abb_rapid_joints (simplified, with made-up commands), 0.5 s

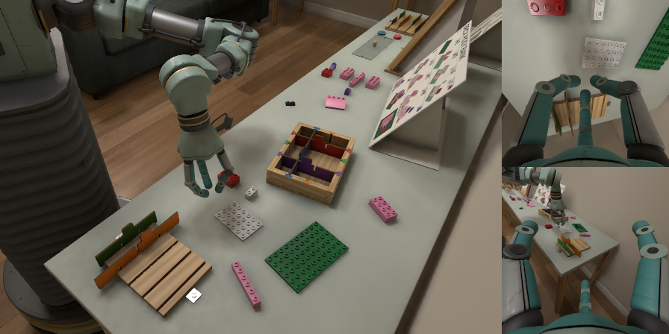R joints 18 55 -16 128 -78 46 -131, 416 -126 252, 30 95 -7, 92 -31 -26, 142, tips 0 -82 147, 71 41 147, -71 41 147. L joints 45 68 -45 125 103 -115 -36, 426 372 88, 24 7 -97, 52 83 19, 18, tips 0 17 147, 14 -9 146, -14 -8 146. Torso joints 295. Base. Camera 929 210 642, -65 33 -68, 43 90 3
T_ROB_R: MoveAbsJ [17.8,54.5,-16.0,128.1,-77.7,46.2,-131.3], v10, fine, tool0;
T_ROB_R: g_MoveTo 142.1;
T_ROB_R: Set_thumb [0.0,-81.8,146.7];
T_ROB_R: Set_index [70.7,40.8,146.7];
T_ROB_R: Set_middle [-70.7,40.8,146.7];
T_ROB_L: MoveAbsJ [45.3,67.9,-45.4,125.3,103.4,-115.4,-36.2], v10, fine, tool0;
T_ROB_L: g_MoveTo 17.7;
T_ROB_L: Set_thumb [0.0,17.0,146.9];
T_ROB_L: Set_index [14.3,-8.8,146.5];
T_ROB_L: Set_middle [-14.5,-8.5,146.4];
Set_torso [294.8];
Set_base [0.0,0.0,0.0];

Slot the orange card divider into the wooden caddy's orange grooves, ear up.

T_ROB_L: MoveAbsJ [44.0,60.2,-40.5,120.2,109.6,-107.0,-59.3], v200, fine, tool0;
T_ROB_L: g_MoveTo 18.2;
T_ROB_L: Set_thumb [0.0,17.7,146.4];
T_ROB_L: Set_index [14.2,-8.8,146.5];
T_ROB_L: Set_middle [-14.6,-8.4,146.4];
Set_base [0.0,-0.1,0.0];
